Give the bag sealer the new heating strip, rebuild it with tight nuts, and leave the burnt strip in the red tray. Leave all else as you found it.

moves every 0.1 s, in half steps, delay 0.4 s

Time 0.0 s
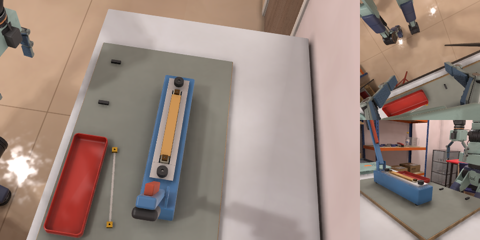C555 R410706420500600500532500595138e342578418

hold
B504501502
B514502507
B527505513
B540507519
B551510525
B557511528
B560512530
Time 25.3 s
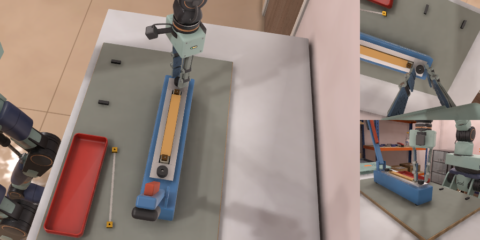C555 R514714433500600500466499594031e437604416

R500500502500610500500
R498500500500612500500
R500502498498612500500
R500502500498608500500
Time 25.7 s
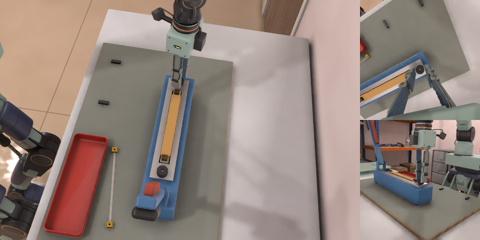C555 R514714433500600500546500589031e436604421

R500502502500608500500
R500504500500610500500
R500504500500612500500
R500506500500610500500
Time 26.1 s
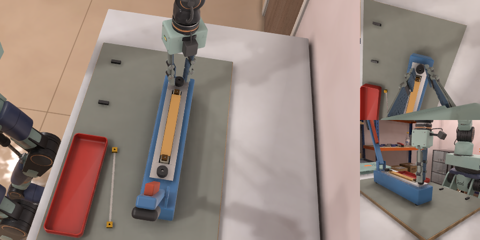C555 R514714433500600500597500524031e435604428

R498504500500602502500
R500502500500562502500
R502500500498520500500
hold
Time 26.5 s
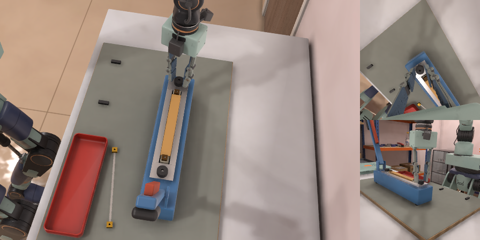C555 R514714433501600500583500445031e435605434

R498500500500500500486
hold
R500500500
hold
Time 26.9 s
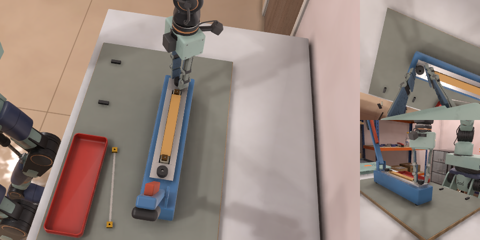C555 R515715433500600500548500412031e435606438

hold
hold
hold
hold
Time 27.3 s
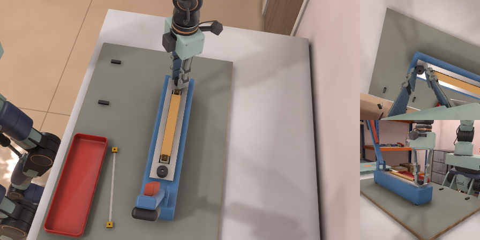C555 R514715433500600500548500412025e435606438

R500500500500454500500
R500500500500408500500
R500500500502394500500
R500500500502394500500
R500500500502392500500
R500500502502390500500
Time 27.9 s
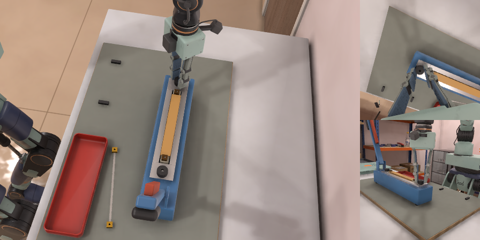C555 R514715433500600500559500419025e435606437

R500500502502390500500
R500500502502392500500
R500500502502392500500
R500500502502392500500
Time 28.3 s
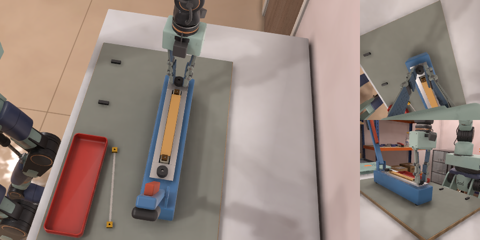C555 R514715433500600500599500487025e436605431

R498498502502392500500
R498498502502392500500
R498498502502392500500
R498498502502392500500e504504462
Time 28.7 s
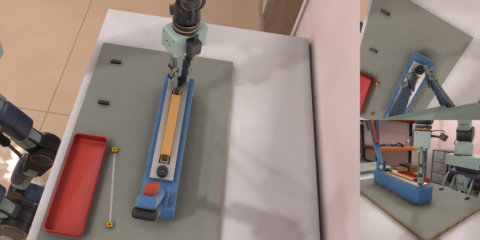C555 R515715433500600500577500564024e436604425

R498498500502392502500
R498498500502392502500
R498498500502392500500
R498498500502392500500
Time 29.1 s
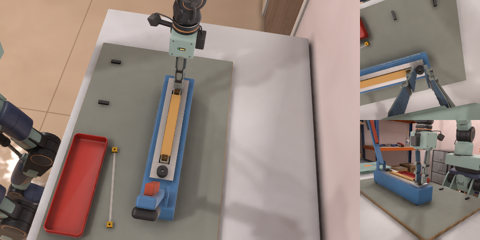C555 R515715434500600499506501600024e437604419

R498498500500390502500
R498498500500392502500
R498498500500390502500
R500498498500390502500
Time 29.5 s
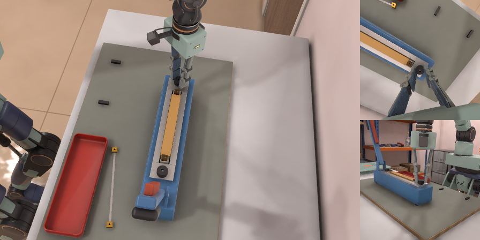C555 R514715434500600500432500573025e438605412

R500498498500390502500
R500498498500398502500
R500498498500428500500
R500498498500460500510
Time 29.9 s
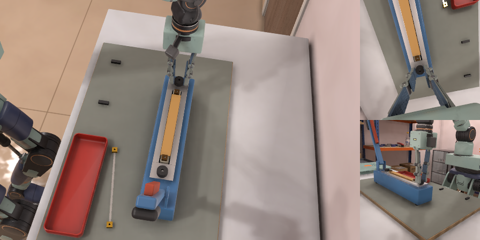C555 R514715434500600499400500500024e439607406

R500498498500484500506
hold
hold
R500500502500500502500
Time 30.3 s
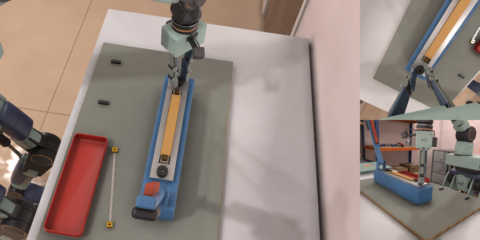C555 R514715434500600500425500434024e440609401

hold
R500500500500500500500
R500502500
hold
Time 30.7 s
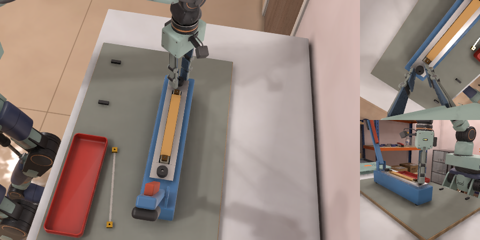C555 R514715433501600500430500429031e440610400

hold
hold
R500498500500546500500
R500496500500592500500
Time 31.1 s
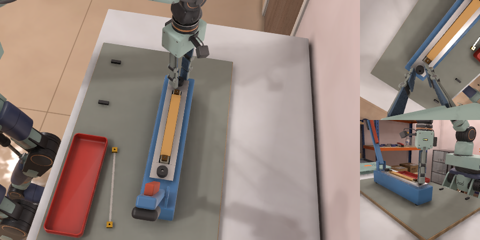C555 R514715434500600500430500429031e440610400

R500494502500608500500
R500496500500610500500e495488522
R500498500500608500500
R500498500500612500500
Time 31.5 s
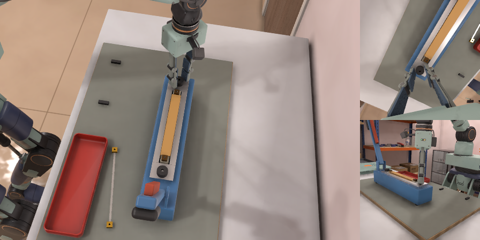C555 R514715433500600500415500447031e440610402

R500498500500612500500
R500500500500610500500
R500500500498612500500
R500500500498610500500
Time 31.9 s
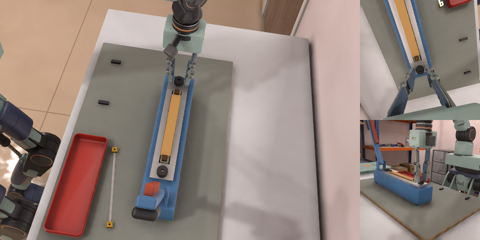C555 R514714434500600500404500527031e439607407

R500500500500610500500
R498500500500612500500
R500500500500610500500
R500500500500608500500
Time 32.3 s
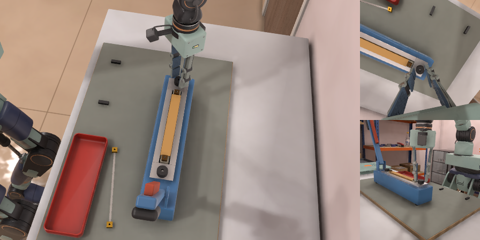C555 R514714434500600500455500589031e437605414

R500500500500610500500
R500500500500610500500
R500500500498612500500
R500502500498610500500
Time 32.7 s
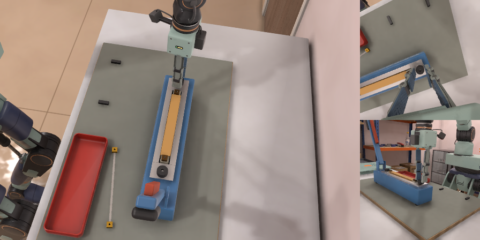C555 R514714433500600500537500593031e436604420

R500502500500608500500
R500502500500612500500
R500502500500612500500
R500504500500612500500
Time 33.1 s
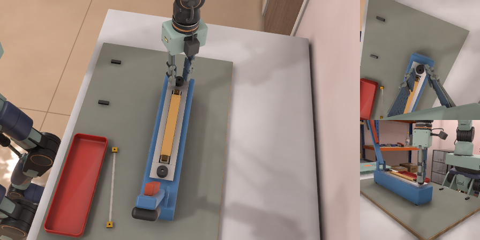C555 R514713433500600500593500536031e435603427

R500504498500612502500
R500504500500604502500
R500504500500562500500
hold
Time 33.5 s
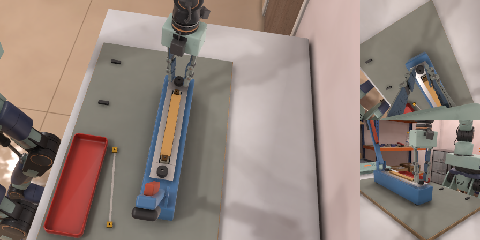C555 R514714433501600500589500455031e435604433

hold
R500500500498500500486
hold
hold
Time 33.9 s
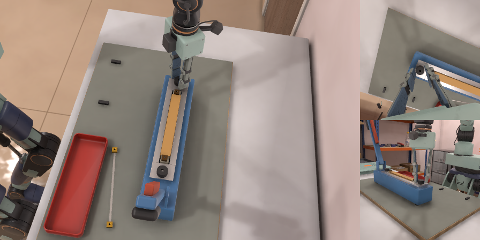C555 R514715433500600501548500412031e435606438

hold
hold
R502500500500500500492
hold
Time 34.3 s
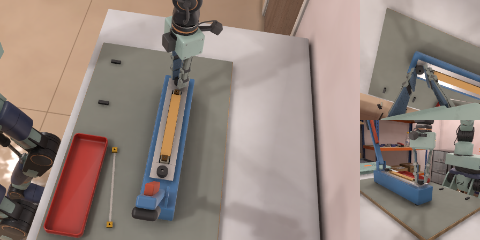C555 R514715433500600500548500412024e435606439

hold
R500500500500454500500
R500498500502410500500e502492466
R500498500502394500500
R500498500502394500500
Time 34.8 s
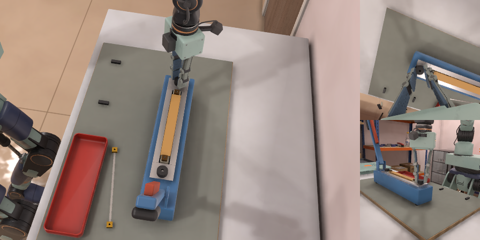C555 R514715433500600500548500412023e435606439

R500498500502392500500
R500498500502396500500
R500498500502394500500
R500498502502394500500
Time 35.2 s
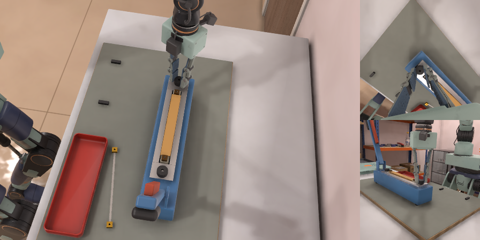C555 R514715433500600500585500448023e435605434

R500498502502394500500
R500498502502396500500
R500498502500396500500
R500498500500396500500
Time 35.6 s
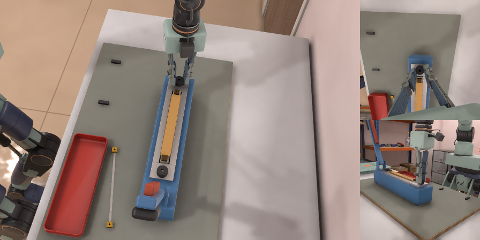C555 R514715433500600500597500526023e436604428

R498498500502394502500
R498498500500392502500
R498498500500392500500
R498498500500394500500
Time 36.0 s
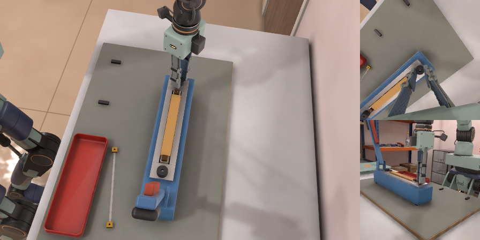C555 R515715433500600500548500588023e436604422

R498498500500394502500
R498498500500396502500e506508464
R498498500500394500500
R498498498502396500500
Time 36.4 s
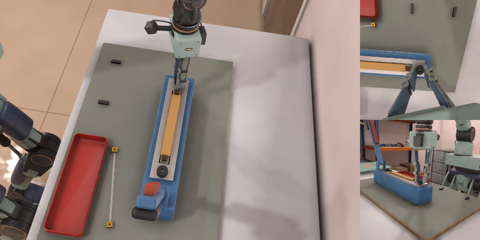C555 R515715434500600500471500596023e437605416

R500498498500394502500
R500498498500396502500
R500496498500394500500
R500496498500392500500
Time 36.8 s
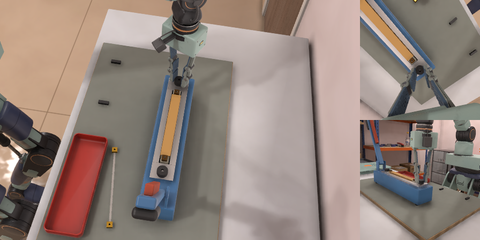C555 R514715434500600500411500546023e438606409

R500496498500394502500
R502496498500396502500
R502496498500392500500
R502496498500398500500
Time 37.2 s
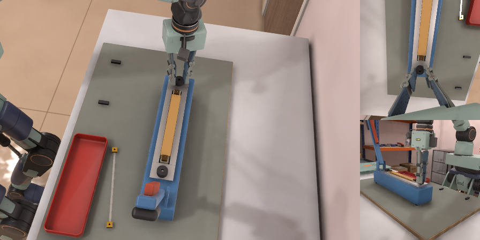C555 R514715434500600499405500468023e439608403

R502496498500426500500
R502498500500458500500
R502498500500482500500
hold
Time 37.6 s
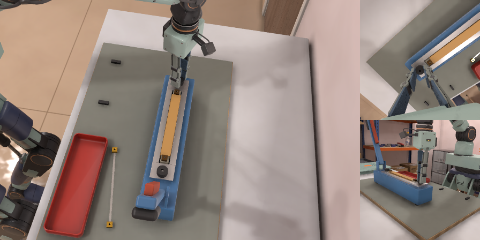C555 R514715434500600500457500410023e440611397

hold
hold
hold
R500484500
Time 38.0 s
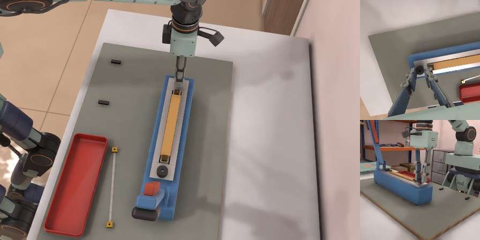C555 R514714434500600500494500400023e441613395

R502472502500504500500
R503476516500512500500
R504494536500524500500
R507508548500548500500
R507518556500574500500
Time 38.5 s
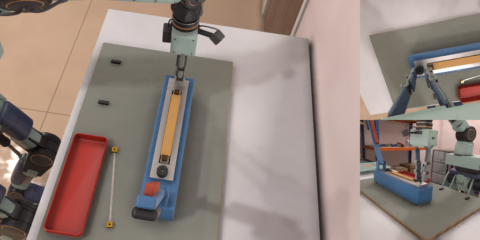C555 R514712433500600500494500400023e441613395

R509528561500596498500e517514553
R509536559500606498500
R507546552500610498500
R507552546500606500500
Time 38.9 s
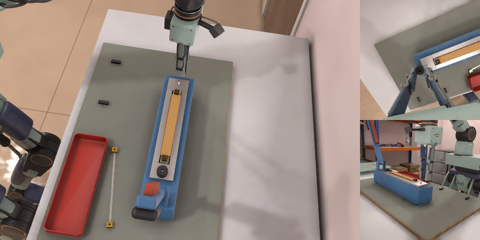C555 R516711441500600500467500406023e442612400

R506554534500596500500
R505554522500584498500
R501554512500558498500
R500550506502532500500
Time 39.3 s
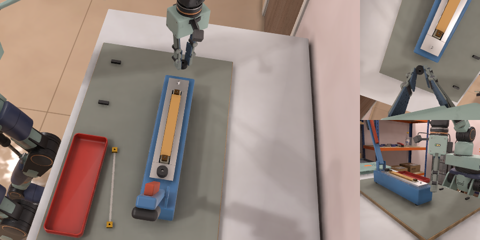C555 R517720454500600499410500457023e445616412

R500540502502514500500
R500526500500504500513
R500512500
R500504500
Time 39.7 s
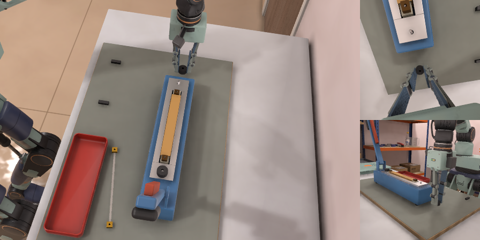C555 R518732458500600499400500509023e448621421

hold
hold
hold
R500480500
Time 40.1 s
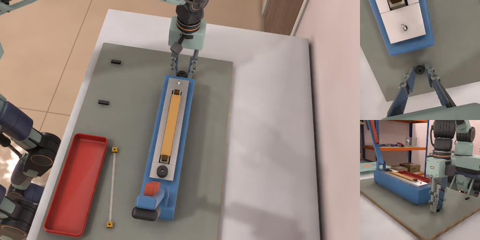C555 R518737458500600500401500513036e450624422

R500458498500502500495
R500436492500512500500
R503426482500526500500
R506426462500554500500
R507436444500582500500
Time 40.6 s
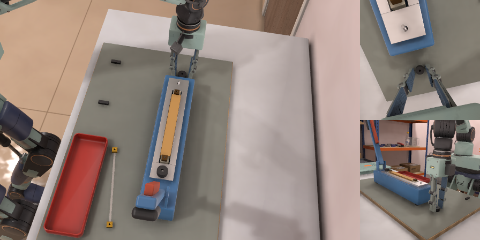C555 R518735458500600500401500513036e449623422

R506450434500600500500
R500464432500610502500
R498474434500612502500
R498478434500612500500
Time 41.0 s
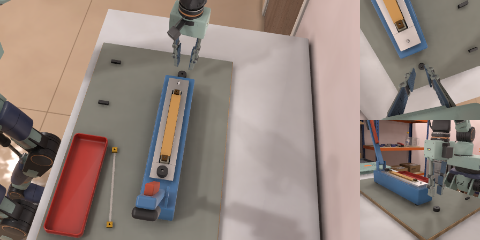C555 R519720454500600500406500535031e445615420

R496482434498612500500
R494486434498610500500
R494488434500610500500e487484489
R490490431500610500500e489486487
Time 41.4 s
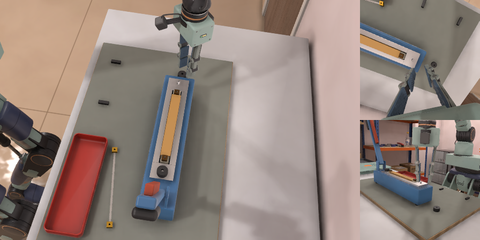C555 R519711439499600500459500591031e440608418

R490492431500610502500
R490494433500610502500
R490494431498612500500
R488494431498612500500
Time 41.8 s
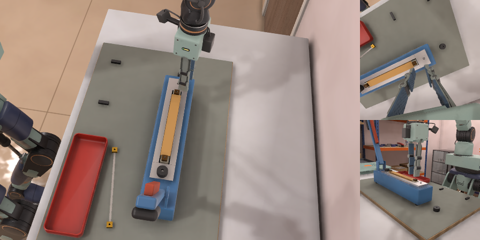C555 R518708425500600500542500591031e436604416

R486496431500612500500
R486500431500612502500
R486500431500614502500
R486500433498612500500
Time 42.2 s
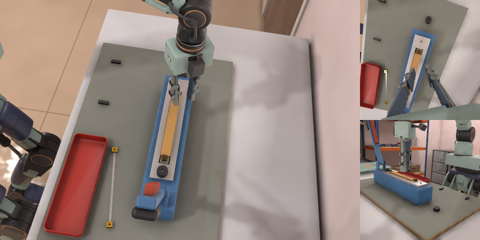C555 R516706409500600501595500530031e434602415

R484500431498612500500
R484502431500610502500
R482506429500598502500
R482506427498586502500
